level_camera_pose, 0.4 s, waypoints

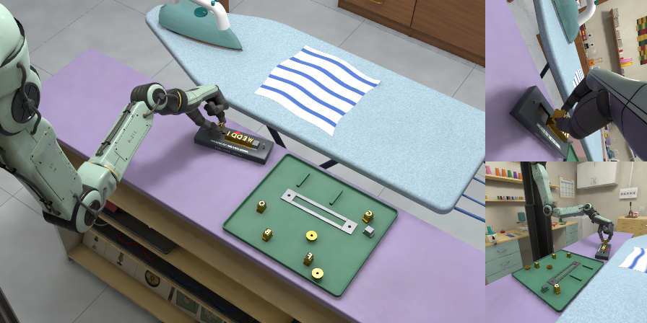R -72 1332 1264, 54 83 -11, 40 -14 91, 4, tips 20 39 148, 21 70 150, 8 54 76, -13 52 67. Camera 1408, -1 76 65, 100 1 0
R482833566554583489540486591004t500500500i500500500m500500500r500500500

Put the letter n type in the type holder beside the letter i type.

R483837566555583491541483590000t502518494i503483494m500500501
